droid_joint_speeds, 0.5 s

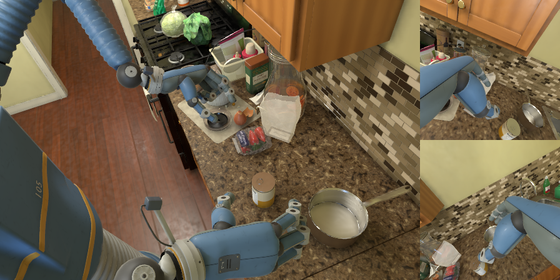R joints 135 76 39 135 28 44 -35, 665 -304 1303, 50 65 -57, 81 -59 4, 122, tips 27 1 199, 37 149 200, 7 150 200, -22 151 194. L joints 130 31 32 125 14 48 10, 730 111 1241, 44 -65 -62, -85 -53 -5, 53, tips 27 -17 198, 27 -121 200, 10 -70 120, -18 -65 107. Torso joints 450. Camera 525 -594 1914, 13 65 -75, 93 -34 -13

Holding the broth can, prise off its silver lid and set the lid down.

[-0.70, -0.34, 0.18, -0.37, -0.94, -0.31, 0.80, 0.20, 0.000, 0.000, 0.000, 0.000, 0.000, 0.000, 0.000, 0.000, 0.000, 0.000, 0.000, 0.000, -0.33, -0.11, 0.13, -0.44, -0.37, -0.52, -0.05, 0.83, 0.001, -0.026, -0.002, 0.003, 0.020, -0.003, 0.001, 0.000, -0.004, 0.001, 0.001, -0.002, 0.001]
